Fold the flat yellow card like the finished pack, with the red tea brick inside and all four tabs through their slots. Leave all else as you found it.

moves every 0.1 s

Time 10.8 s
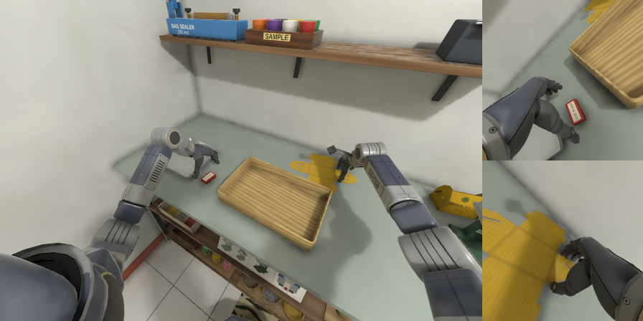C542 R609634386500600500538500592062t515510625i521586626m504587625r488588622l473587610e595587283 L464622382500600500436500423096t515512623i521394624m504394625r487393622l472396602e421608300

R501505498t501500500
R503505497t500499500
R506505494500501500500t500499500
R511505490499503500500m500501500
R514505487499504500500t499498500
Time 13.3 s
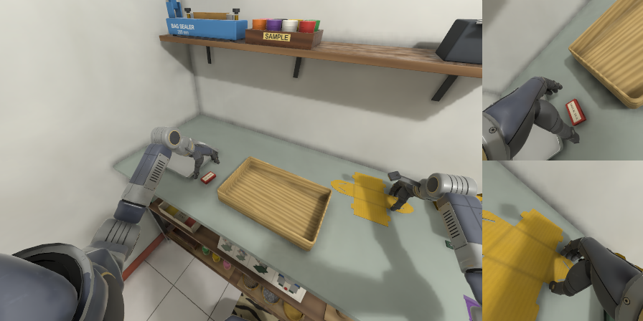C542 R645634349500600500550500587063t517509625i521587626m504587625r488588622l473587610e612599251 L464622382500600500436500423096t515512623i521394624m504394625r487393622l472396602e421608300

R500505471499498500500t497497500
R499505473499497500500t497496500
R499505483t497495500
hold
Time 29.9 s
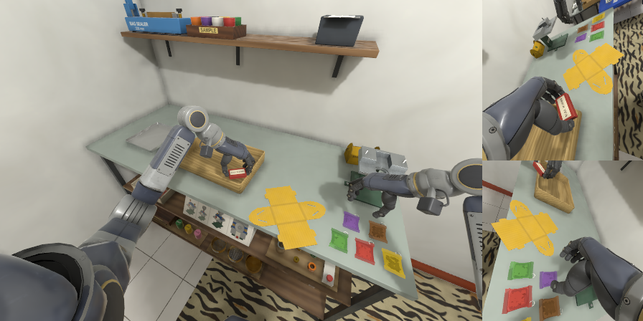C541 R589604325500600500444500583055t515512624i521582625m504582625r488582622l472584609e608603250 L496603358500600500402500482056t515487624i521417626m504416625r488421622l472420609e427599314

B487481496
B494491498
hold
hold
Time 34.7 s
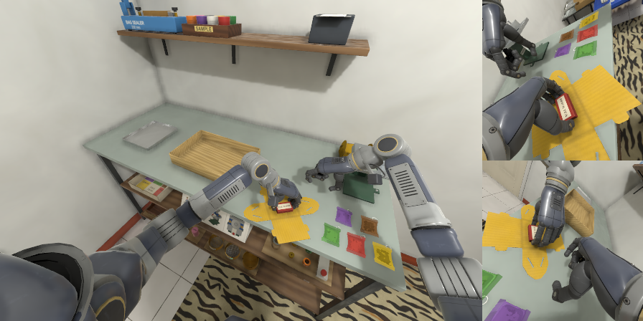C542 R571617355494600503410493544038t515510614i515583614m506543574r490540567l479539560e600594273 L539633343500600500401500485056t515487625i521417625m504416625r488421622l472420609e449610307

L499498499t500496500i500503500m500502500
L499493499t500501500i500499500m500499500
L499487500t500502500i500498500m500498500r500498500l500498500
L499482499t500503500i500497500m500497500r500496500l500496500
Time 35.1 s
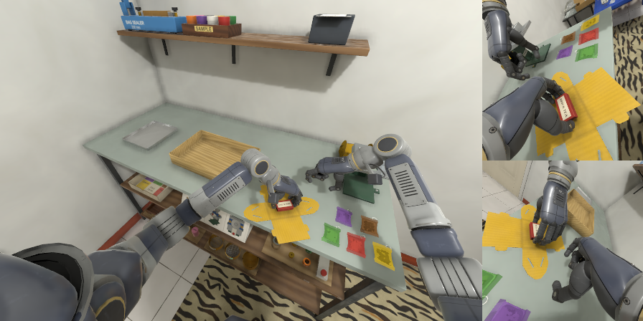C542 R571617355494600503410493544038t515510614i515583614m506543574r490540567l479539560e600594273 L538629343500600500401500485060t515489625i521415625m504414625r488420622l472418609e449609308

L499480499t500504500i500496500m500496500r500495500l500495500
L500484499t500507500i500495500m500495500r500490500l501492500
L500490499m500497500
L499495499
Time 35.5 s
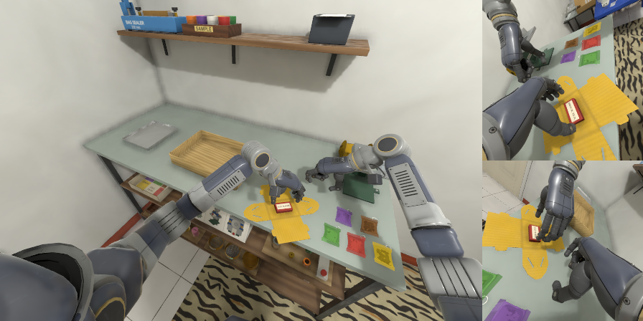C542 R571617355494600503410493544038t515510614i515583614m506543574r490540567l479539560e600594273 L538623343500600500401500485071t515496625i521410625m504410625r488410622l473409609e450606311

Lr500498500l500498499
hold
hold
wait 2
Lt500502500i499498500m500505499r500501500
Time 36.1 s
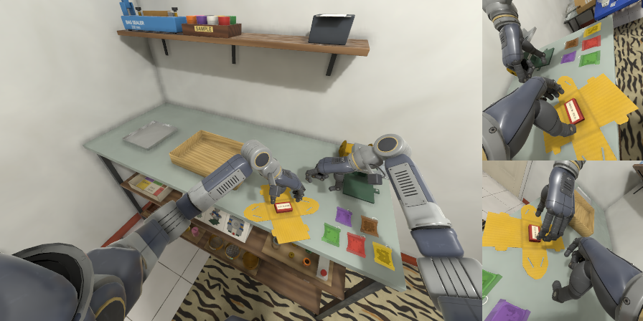C542 R571617355494600503410493544038t515510614i515583614m506543574r490540567l479539560e600594273 L538623343500600500401500485072t515497625i521409625m504410625r487409622l473411609e450606311

Lt500507500i498493500m500522491r500516497l500502501
Lt500512500i496489500m501542470r501538482l503531498
Lt500513498i495490499m502538456r502546459l506550477
Li497493498r502530450l505540456
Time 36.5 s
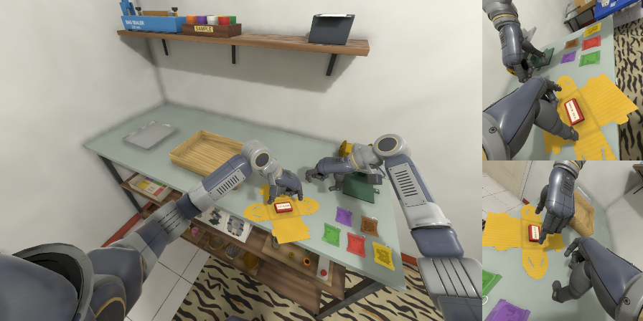C542 R571617355494600503410493544038t515510614i515583614m506543574r490540567l479539560e600594273 L538623343500600500401500485069t515510624i516397625m505455587r489456590l479456596e450606311

Lr501511466l501517458
Lm501501493l499499477
Lm500500495r500499497l500499491
Lr500500499l501499496
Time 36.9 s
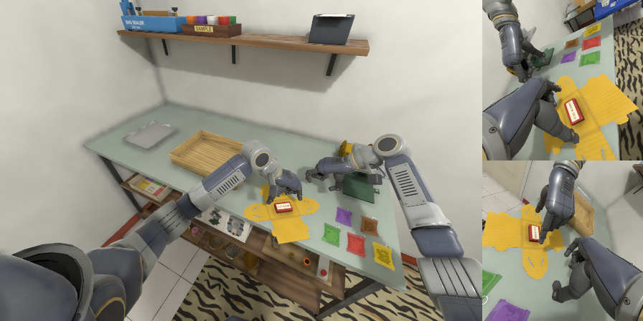C542 R571617355494600503410493544038t515510614i515583614m506543574r490540567l479539560e600594273 L538623343500600500401500485070t515512623i516398625m506457575r490460567l478461562e450606311

Lt500492502i499503501l501500497
R499502499 L494502500500498500500t500484501i499511500
R498505499 L488503500500494499500t500484497i500511500
R498509499 L479505499501489499500t500488494i500509496
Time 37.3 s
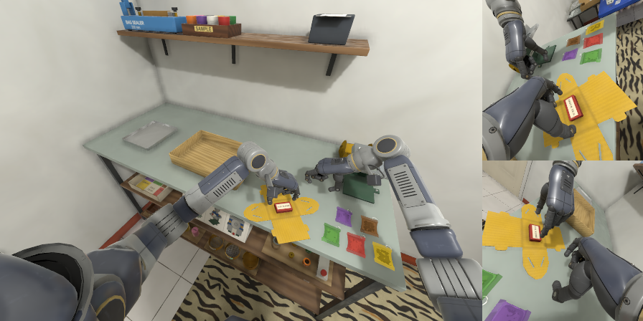C542 R571618355494600503410493544038t515510614i515583614m506543574r490540567l479539560e600595273 L536623343500600500402500481050t515497624i515409626m506457575r490460566l479461560e448608310

R497511498 L472506499501486498500t500494493i500508488e479514484
R497513498 L468508500501484498500t500497495i500504492
R497513499 L466508500501483499500t500497496i500502495
R498513499 L467508500501483499500t500494496i500503501m500500499r500500499
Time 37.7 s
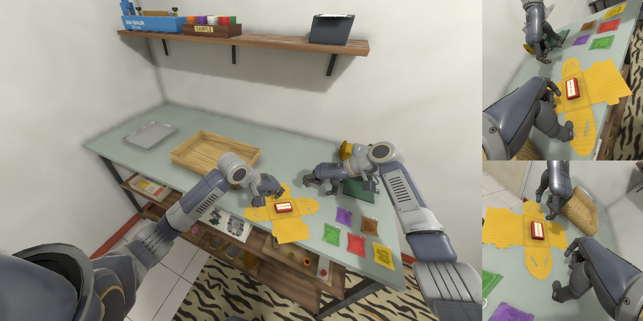C542 R570623354494600503410493544038t515510614i515583614m506543574r490540567l479539560e599597272 L523626344503600502409504458039t515491616i515416616m506457575r490460566l479461560e440616300

R498513499 L467509500501483499500t500499497i500501498
R498513499 L467509499500483499500t500498500i500503500
R497512499 L469508499500484498500t500502500i500499498
R498510498 L476506500501487499500m500500501
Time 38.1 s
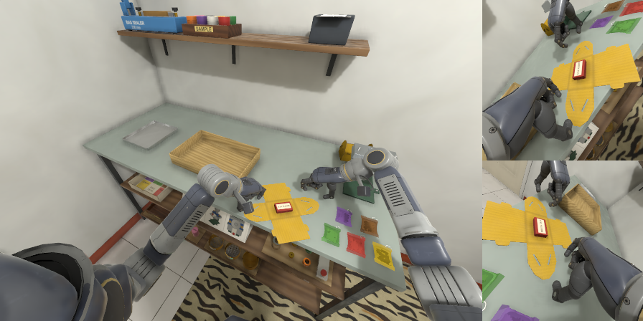C542 R569629354494600503410493544038t515510614i515583614m506543574r490540567l479539560e598600271 L508630344505600504424507435036t515488614i515418615m506457574r490460566l479461559e435624286

R499507499 L483504500501491500500
R500504499 L491503499
R499502499 L497502499500499500500
hold
hold
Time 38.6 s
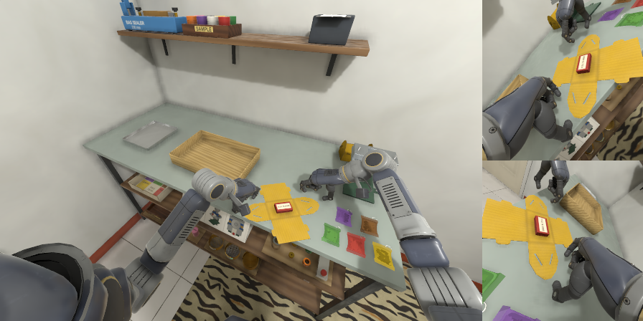C542 R569631354494600503410493544038t515510614i515583614m506543574r490540567l479539560e598601270 L505631344505600505428507431037t515489614i515417614m506457575r490460566l479461559e435626281

R499504499 L500504499
R498508499 L501508500
R497511499 L502512500
R497512499e500501499 L502513499e499501497
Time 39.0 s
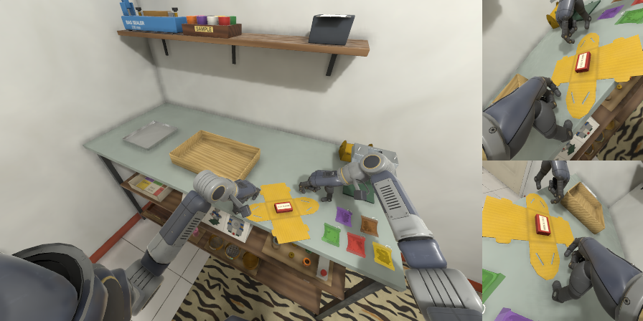C542 R568633354494600503410493544038t515510614i515583614m506543574r490540567l479539560e597602270 L505633344505600505428507431037t515489614i515417614m506457575r490460566l479461559e436627280

R497510499 L502511499
R498507499 L502507500
R496504498 L504504500
R494504498 L506503500
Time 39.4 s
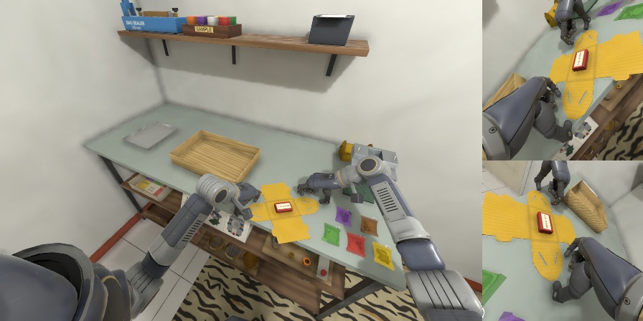C542 R567636354494600503410493544038t515510614i515583614m506543574r490540567l479539560e597602270 L507636345505600505428507431037t514489613i515417614m506457575r490460566l479461559e436627280

R494503499 L505503501
R495503499t501501499 L504503500
L502503500
Lt502499500
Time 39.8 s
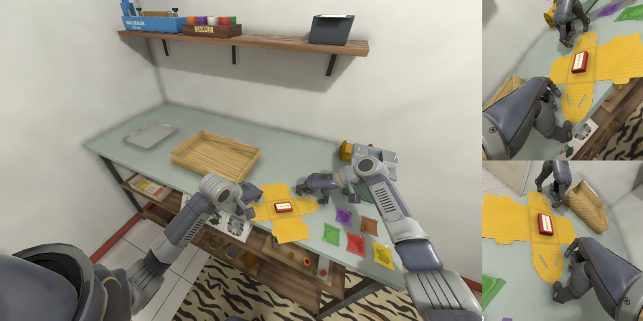C542 R566636354494600503410494544038t514510613i515583614m506543574r490540567l479539560e597603270 L508636345504600505428506431038t513490613i515417614m506457575r490460566l479461559e436626281

hold
Rt502501500 Lt503499500
hold
R497501499t502502500 L501502499t503498500
R497500499 L501500499
R497497499500500500500t503502500 L501497499500500500500t504498500
R497494498501500499500 L502494499500499501500
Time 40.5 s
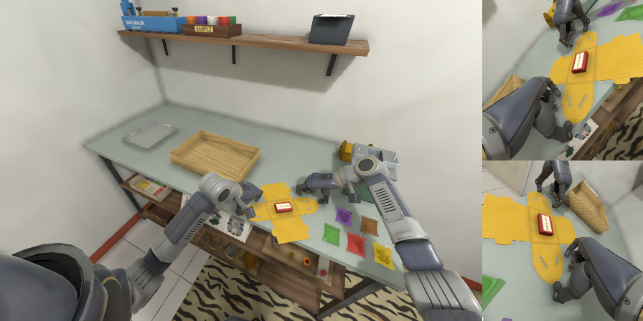C542 R566636354494600503410494544039t514510613i515583614m506543574r490540567l479539560e597603270 L508636345504600504428506431038t514490614i515417614m506457575r490460566l479461559e436626281

R496489498501500497500t503503500 L503489499500499502500
R494486498500500496500 L505486499500500504500t503497499
R491483498501500496500 L507483500499500505500
R489482497501500495500 L509482501499500505500t503496499
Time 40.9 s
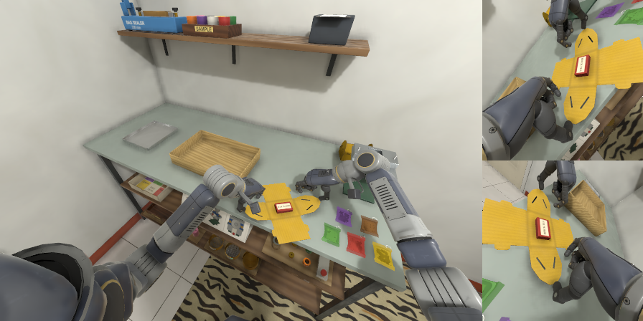C542 R565630354500600504410498543039t514509614i515583614m506543574r490540567l479539560e598601270 L509630345498600504428501431039t515491614i515417614m506457575r490460566l479461559e437622290

R486482497501500495500t504504499 L512482501499500505500
R485483497501500495500t504505499 L514483501499500505500
R485487497500500496500 L513487501500500504500
R488492497500500497500 L510491500500499503500t503496499
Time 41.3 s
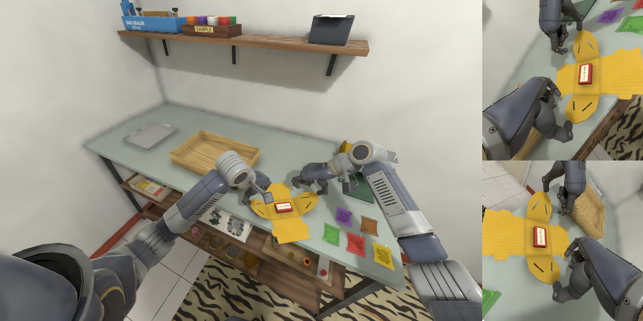C542 R560622353508599506410505543038t515510614i515583614m506543574r490540567l479539560e598598273 L513622346490599503428495431038t515490614i515417614m506457575r490460566l479461559e441615302

R495499498 L504499499500499501500
R502507500500501502500t503504499 L497506498500500498500t503497499
R508514501499501505500t503504499e502503496 L491513497501500495500
R511517501499500506500e502503495 L487516497501500494500
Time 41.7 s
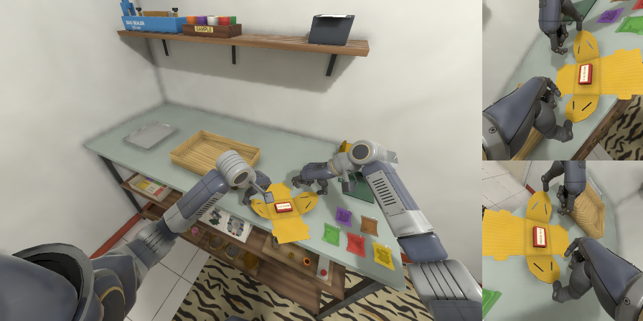C542 R562623353507600505410504544038t515511613i515583614m506543574r490540567l479539560e598598272 L512623346492600503428496431037t515489613i515417614m506457575r490460566l479461559e440616300

R511515502499500506500 L486515496501499494500
R510510504499502505500 L487510494501499495500
R503500510499506502500 L493499487501497497500t501498500
R494491517499510500500t499499500 L502490480501493498500t499501501e502502499
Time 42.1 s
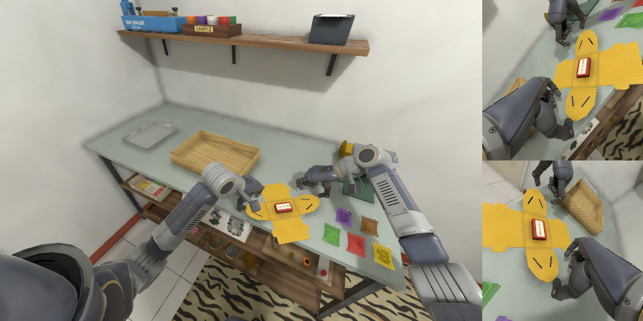C542 R565627356501600503412499547034t518514612i515583614m506543574r490540567l479539560e598598272 L508627342499600504429502429035t518487612i515417614m506457575r490460566l479461559e437622289

R478492521498513498500t498497501 L517490474501491499500t498502501e510499507
R465500522497516498500t498497501 L530493472501489499500t498502501e519496513
R456508521496517498500 L537496471501489498500
R454512519497517497500t499499500 L539498471501489498500t499501500
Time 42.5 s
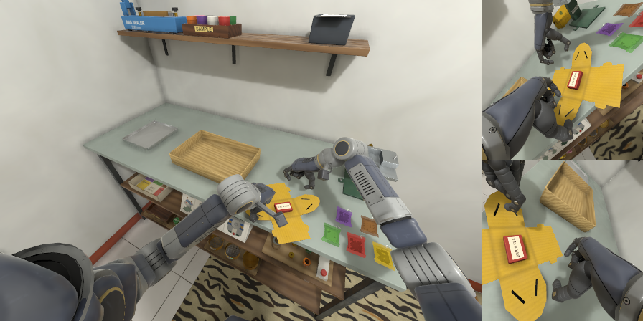C542 R552626365503600497424504565037t516511613i515583614m506543574r490540567l479539560e591595280 L519623331500600505441504419037t516489614i515417614m506457575r490460566l479461559e444622292

R459512516498515497500 L540502474500488498500
R468509512498512499500 L541506476500488498500
R481506506499507500500 L541513481501489499500
R492503502 L538518485501490499500e531493506
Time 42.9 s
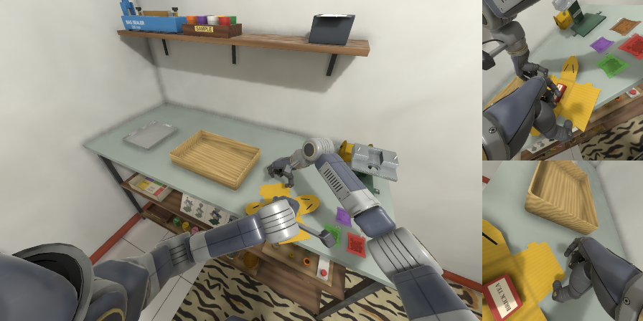C542 R538630371505600493437509577038t515511613i515583614m506543574r490540567l479539560e583594286 L537625321501600506456506410037t515489613i515417614m506457575r490460566l479461559e459619296

L530516489500492498500e523494504
L520512493500494498500
L509506497
hold
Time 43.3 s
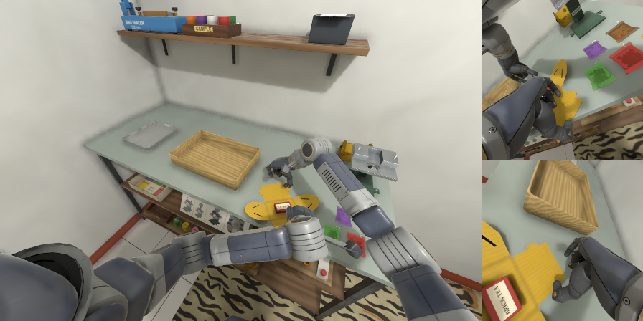C542 R538630371505600493437508577038t515511613i515583614m506543574r490540567l479539560e582594286 L546630318502600506465507407037t515489613i515417614m506457575r490460566l479461559e466618297

L499501499
hold
hold
hold
R499504498 L499504500
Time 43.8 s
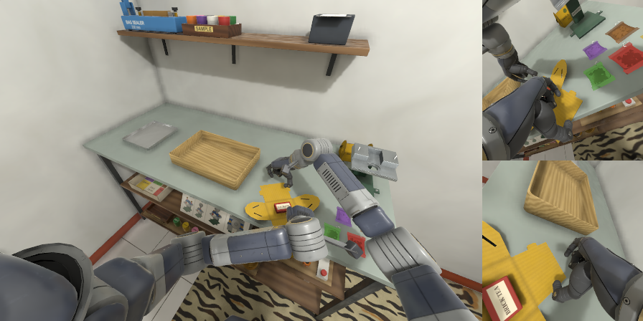C542 R538630371505600494437508577038t515511613i515583614m506543574r490540567l479539560e582594286 L546631318503600506464507407037t515489613i515417614m506457575r490460566l479461559e466618297

R499507497 L499508501
R499511496500499499500e502500499 L499512501500499500500
R499513496 L500513501
R500511497 L500510502
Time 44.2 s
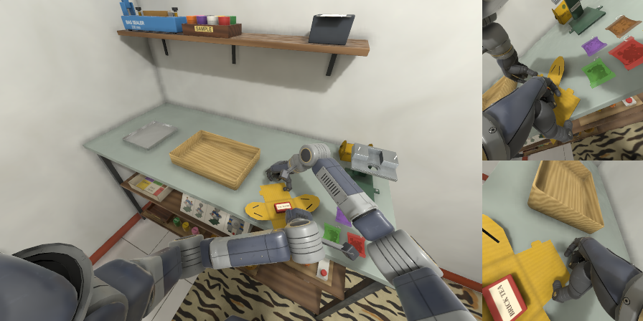C542 R537635370506600493436509577038t515511613i515583614m506543574r490540567l479539560e583595285 L547635319503600506465507407037t515489613i515417614m506457575r490460566l479461559e464619295

R500507496 L499507503
R500503495 L498504504
R500502494 L498502504
R500502494 L499501504
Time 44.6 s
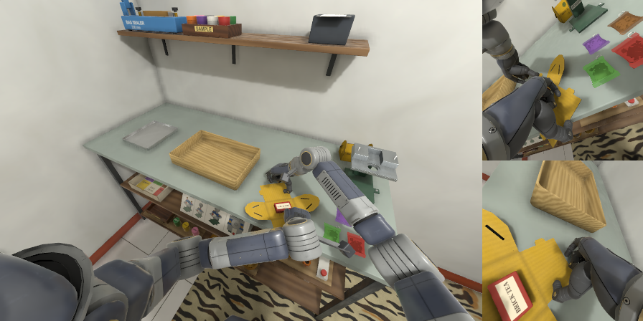C542 R538636368506600494436508577038t515511613i515583614m506543574r490540567l479539560e584597283 L546637321503600506465507407037t515489613i515417614m506457575r490460566l479461559e463620295

R501502495
Ri500499501 L499500501
hold
Ri500497501
hold
R500502499i501496500
R500501499 L500500500t499499500
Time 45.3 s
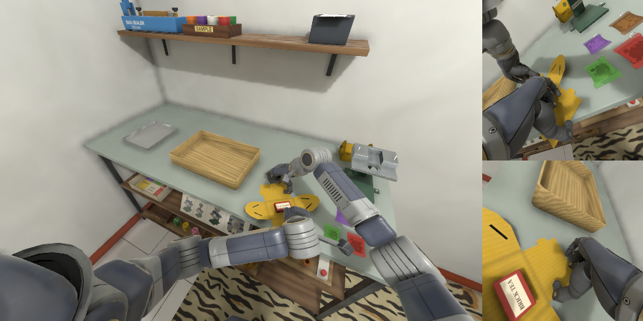C542 R538636368505600494436508577038t515511613i514585614m506543574r490540567l479539560e584598283 L546636322503600506465507406038t516490613i515417614m506457575r490460566l479461559e463620295

R500500498500500500500i501496500 L500498500
R500496498i501496500 L500496500499500500500
R500492498502500500500 L499493500498500500500
R500488497503500500500i501496500 L499489501497500500500
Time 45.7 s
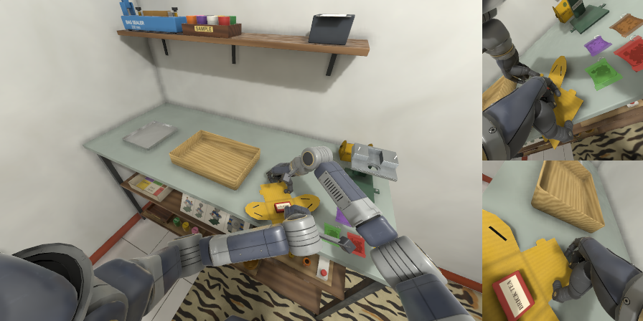C542 R538634367505600495436507577038t515511613i515583615m506543574r490540567l479539560e585598282 L546634322503600505465505406038t516490614i515417614m506457575r490460566l479461559e464619296

R500486494504500501500 L499486503496500499500t498498499
R501484492505499501500 L498483506495500499500
R501482490506499501500 L497481509494500499500
R501483487506500501500i501496499 L497482512494500499500
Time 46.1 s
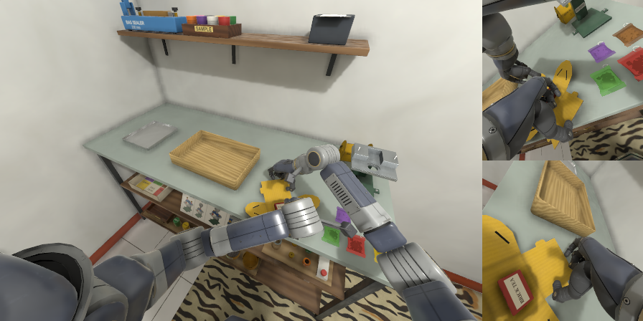C542 R538628365504600502436501577038t515511613i515583615m506543574r490540567l479539560e588599279 L546628323504600498465500406038t516490613i515417614m506457575r490460566l479461559e466616299

R501485486505500501500 L497485512495500499500
R501490489504500501500 L498489510496500499500
R501496494502500500500 L498495506
R500503501499500499500 L499503499501500500500
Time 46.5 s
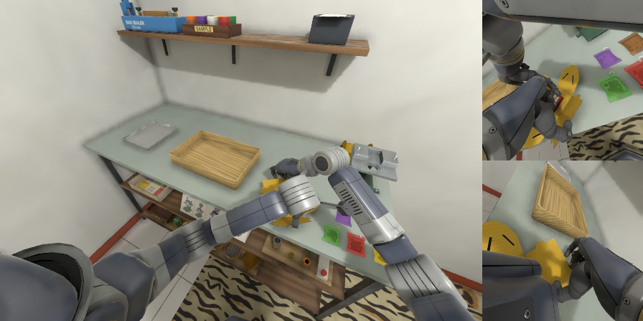C542 R539622361503600509437494577037t515511613i515582614m506543574r490540567l479539560e591602275 L545622328505599491466493406037t515489613i515417614m506457575r490460566l479461559e467613303

R498509507497500499500 L501509492503500501500
R497514512495499499500 L502514487505500501500e498505495
R497516514494500499500 L501516485506500501500e496506494
R496511514495501499500i500497500 L499511485505502500500
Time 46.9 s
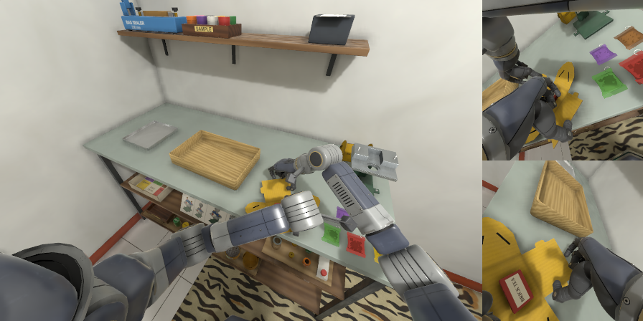C542 R538627365504600502436501577037t515511613i516581614m506543574r490540567l479539560e588599280 L546627324504600497466499406037t514489613i515417614m506457575r490460566l479461559e466615300

R496504512495503499500 L496505486503505499500
R495496507494508498500i500502500 L488498491503509499500t501500500
R494491503493512497500i500503500 L479493496503513498500t501501501
R494489500492515497500 L474490499503517497500
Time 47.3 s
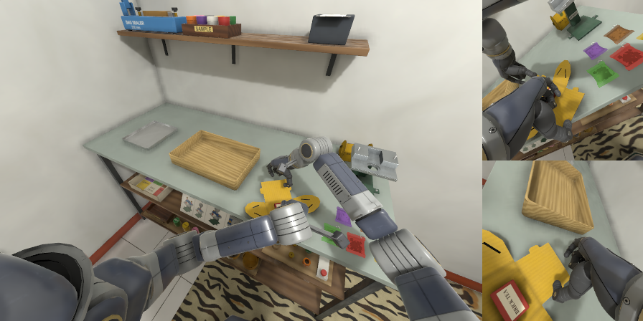C542 R537626369506600493445510583037t515511613i516581614m506543574r490540567l479539560e583594286 L541626320506600502454504411037t515489613i515417614m506457575r490460566l479461559e459619297

R495489498491516497500e492480515 L473490500503518497500
R495489498491516496500 L472490501503518497500
R496489498491516496500 L473491502503519497500
R495490497491515497500 L474493507503519497500
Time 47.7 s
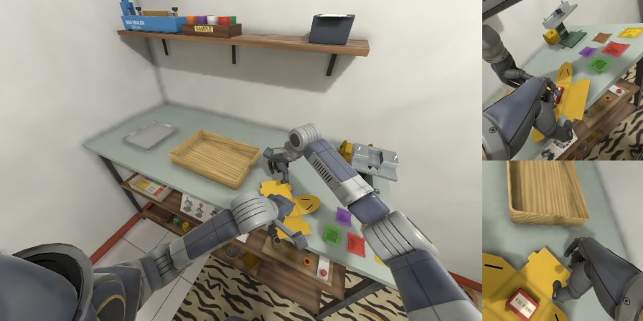C542 R535621368508597477467524591037t515511613i515582614m506543574r490540567l479539560e579586292 L530621321511599504432511428037t515489614i515417614m506457575r490460566l479461559e446624289

R496490497492514497500 L475496513503518498500e475501491
R497493498494510498500 L476499518503518498500e477498496
R499496499496506499500 L477500522503519498500
R499499499498503499500 L477500523504519497500
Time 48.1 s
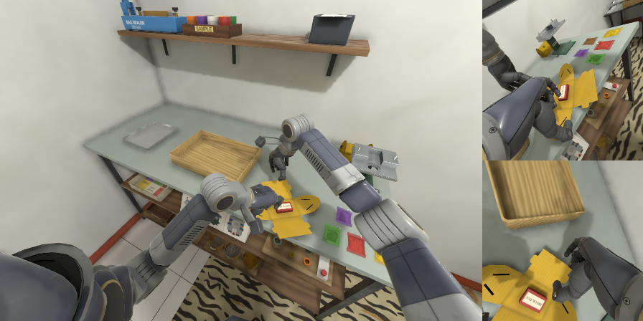C542 R534617367506594467483534593037t515511613i515582614m506543574r490540567l479539560e575581295 L520620328516599505415516450037t515489614i515417614m506457575r490460566l479461559e436624285

L477500523504518497500
L478500522503518497500
R501500499 L479500521503518497500
L484500517502514498500
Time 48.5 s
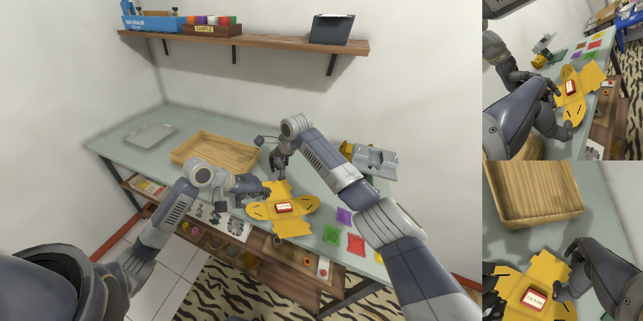C542 R533617367506594466484534593037t515511613i515582614m506543574r490540567l479539560e574581295 L510620339522597505406523475037t515489614i515417614m506457575r490460566l479461559e430621287

L490500511502509499500
L495500504
L498501500500501500500
hold
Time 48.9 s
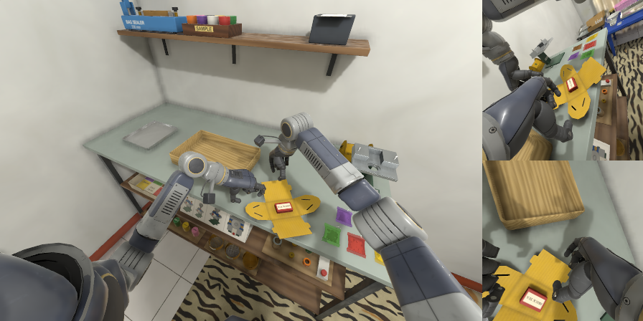C542 R534617367506594466484534593037t515511613i515582614m506543574r490540567l479539560e574581295 L507619342524597504404524483037t515489614i515417614m506457575r490460566l479461559e428620289

L501501499
hold
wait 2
R501501498 L501501499
hold
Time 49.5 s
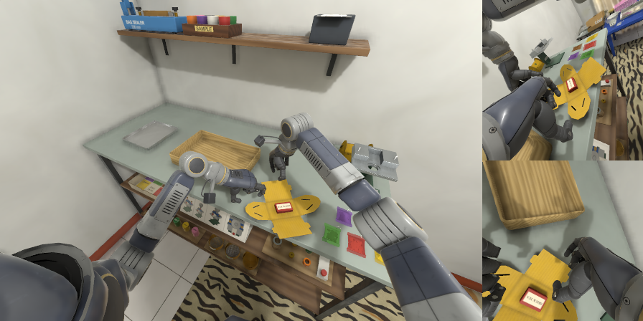C542 R534617367506594466484534593037t515511613i515582614m506543574r490540567l479539560e575581295 L507620342524597504404524483037t515489614i515417614m506457575r490460566l479461559e429619289

R501501499
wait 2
Lt505498501i500497501m500500501
Lt529484502i501485502m500500515r500501505l500500501
Lt549463494i504462498m498471545r499491534l500501513
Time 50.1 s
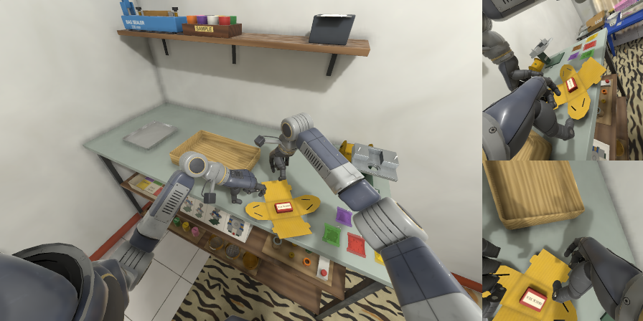C542 R534617367506594466484534593037t515511613i515582614m506543574r490540567l479539560e575581295 L507620342524597504404524483036t525485616i515412616m506457579r490461567l478461560e429619290

Lt549444478i506449485m498418543r495450554l493478540
Lt524435465i508462484m499399511r493405531l482435536
Lt495442465i508482488m501427484r494407494l481423512
Lt483464478i506493493l487442485
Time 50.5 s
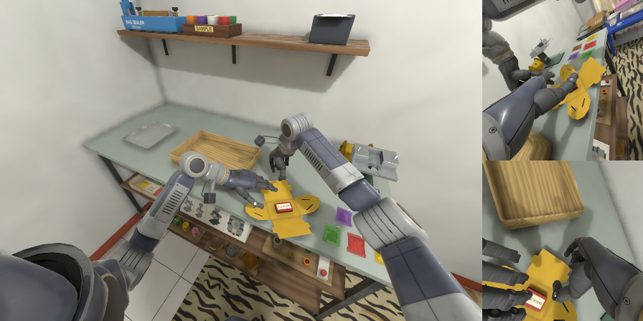C542 R534617367506594466484534593037t515511613i515582614m506543574r490540567l479539560e575581295 L507620342524597504404524483043t575422589i522362602m504367618r484388619l466418605e429619289

Lt490487492i503497497m500495496l497477486
Lt493501506i502506506m500525515r500506505l500495495
Lt491510514i502517515m500580512r503549522l502518512
Lt483516517i502522517m501601471r506594501l511563511
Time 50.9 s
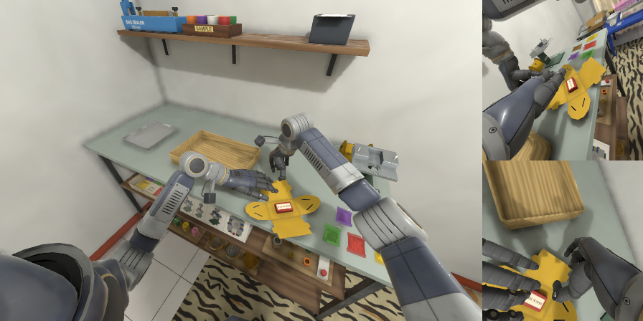C542 R534617367506594466484534593037t515511613i515582614m506543574r490540567l479539560e575581295 L507620342524597504404524483010t557402582i528366606m504389626r483374612l460385593e429619290

Lt477518512i501523514m501572443r507590453l517579478
Lt482513506r505551442l514556453
Lt489504500i500508504r502510464
Lt497503501i500503502m500500493r500500491l503501485
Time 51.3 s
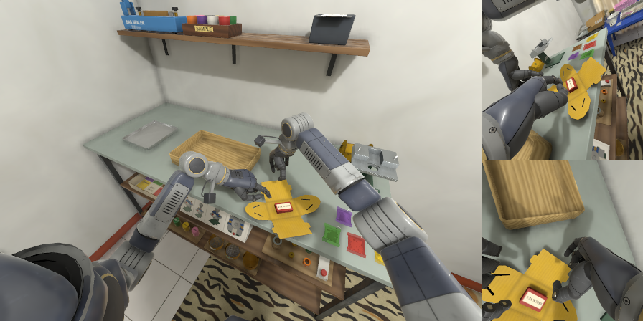C542 R534617367506594466484534593037t515511613i515582614m506543574r490540567l479539560e575581295 L507620342524597504404524483000t533419594i529388620m505461569r490464564l477464560e429619289

Lt500503502m500499494r500499494l501499495
Rt500499501i499502502 Lt501503501m500499496
Rt501496505i499507507 Lt500502500r500499497
Rt501488510i499514510
